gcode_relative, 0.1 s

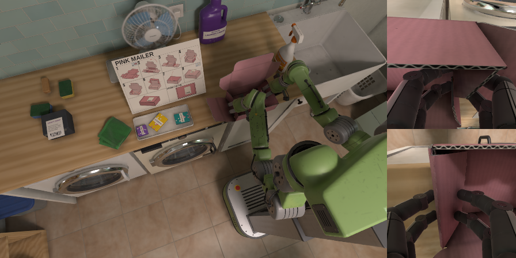R 512 -58 951, 17 14 -97, -1 99 14, 29, tips 18 -29 145, 18 16 143, -18 11 143, -18 -29 145. L 511 129 921, 38 4 -93, -2 100 4, 0, tips 18 14 143, 18 -1 143, -18 -4 145, -18 11 146. Base. Camera 64 549 2021, 34 -14 -93, -34 -94 2

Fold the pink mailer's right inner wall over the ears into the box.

T1 G91 G1 X0.0 Y0.0 Z0.0 A0.0 B0.0 C0.0 S28.4
T1 M100 (thumb) 0.0 -1.8 0.1
T1 M100 (index) 0.0 3.0 0.9
T1 M100 (middle) 0.0 3.0 0.7
T1 M100 (ring) 0.0 -3.3 0.8
